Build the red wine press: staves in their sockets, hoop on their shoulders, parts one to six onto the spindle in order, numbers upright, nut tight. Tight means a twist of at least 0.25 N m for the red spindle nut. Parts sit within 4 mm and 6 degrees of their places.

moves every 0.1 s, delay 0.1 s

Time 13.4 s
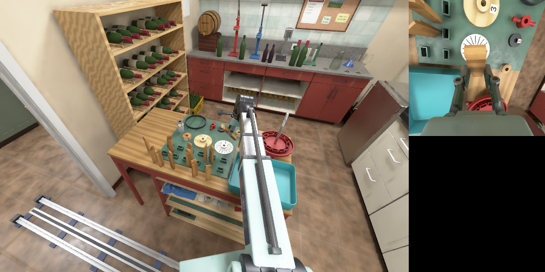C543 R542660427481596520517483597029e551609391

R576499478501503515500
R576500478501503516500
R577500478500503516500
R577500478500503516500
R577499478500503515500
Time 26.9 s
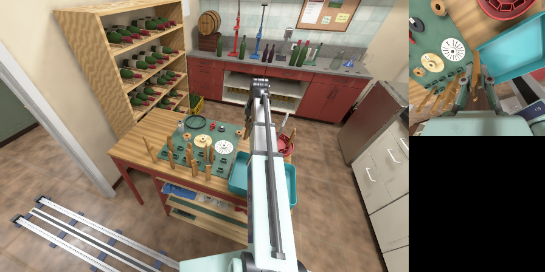C543 R564642418499600500568500426013e558591394

R581504502
R581504502
R581503501500501500500
R580503501500502500500
R579507500
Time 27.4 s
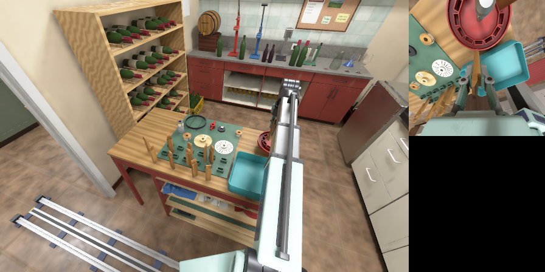C543 R599644419499600500566500425013e588592396

R574514499500502499500
R561528499
R544538499
R525539499
R512531499
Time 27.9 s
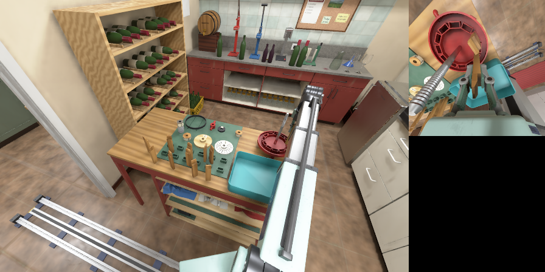C543 R624651419499600500565500424013e613599397

R504518499
hold
hold
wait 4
R500503500
R500507500
